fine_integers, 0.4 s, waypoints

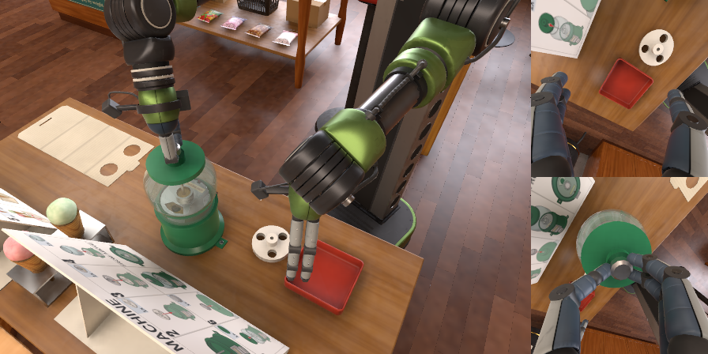R 673 -30 1041, -8 -15 -99, -48 -86 17, 18, tips 0 -18 144, 12 18 146, -12 17 146. L 595 222 965, 6 0 -100, -73 -68 -4, 126, tips 0 75 145, 12 -74 147, -12 -74 147. Base. Camera 873 437 1502, -45 -49 -75, -74 68 0
67272,-3035,104051,28781,-7454,-565,1787,0,-1754,14397,1152,1812,14619,-1151,1673,14574,59476,22177,96481,-28626,12395,-879,12610,0,7519,14543,1152,-7409,14652,-1151,-7409,14652,0,0,0

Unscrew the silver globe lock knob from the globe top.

67024,-3086,104147,28445,9008,707,294,0,1538,12436,1151,-1058,13232,-1151,-923,13343,59440,22133,96509,-28619,12391,-877,12610,0,7520,14542,1151,-7410,14652,-1152,-7410,14652,-6,-4,-2
